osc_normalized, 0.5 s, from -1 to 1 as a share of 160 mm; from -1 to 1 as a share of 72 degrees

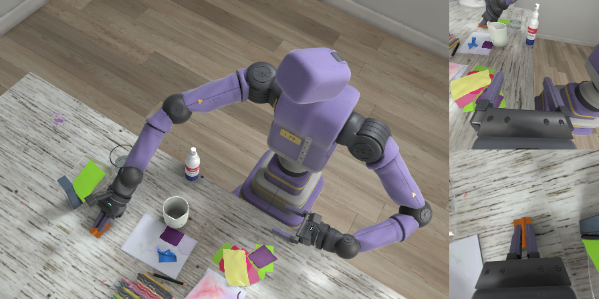R 559 -357 15, 74 -10 -66, -14 -99 0, 7. L 295 74 113, 3 -97 -26, -100 -3 0, 68. Camera 830 105 1214, -49 -22 -85, -53 84 9

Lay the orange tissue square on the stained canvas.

[0.000, -0.003, 0.001, -0.005, 0.000, 0.001, 1.00, 0.000, 0.000, 0.000, 0.000, 0.000, 0.000, -1.00]
